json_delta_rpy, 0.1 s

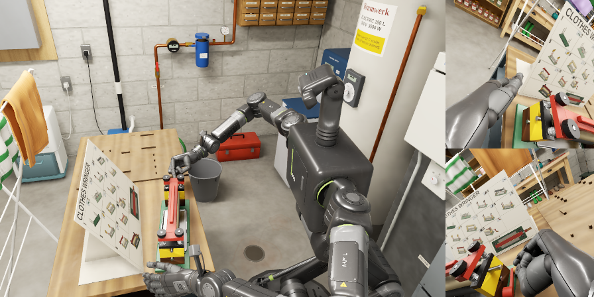R 503 -237 82, 24 90 -36, 97 -26 0, 0, tips 21 45 81, 17 48 124, 6 44 74, -10 40 66, -22 39 60. L 505 179 84, 11 -90 -41, -93 -24 29, 18, tips 58 -99 80, 22 -129 111, 4 -134 117, -17 -133 108, -40 -118 91. Base. Camera 443 807 881, -10 -84 -54, -99 10 3

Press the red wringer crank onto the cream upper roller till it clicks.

{"left": {"grip": 0.00, "thumb": {"thumb_x": -13.4, "thumb_y": 15.6, "thumb_z": -2.1}, "index": {"index_x": 0.5, "index_y": 18.6, "index_z": -3.4}, "middle": {"middle_x": 1.4, "middle_y": 11.7, "middle_z": -24.3}, "ring": {"ring_x": 3.3, "ring_y": 28.6, "ring_z": -31.4}, "little": {"little_x": 8.7, "little_y": 34.2, "little_z": -18.4}}}
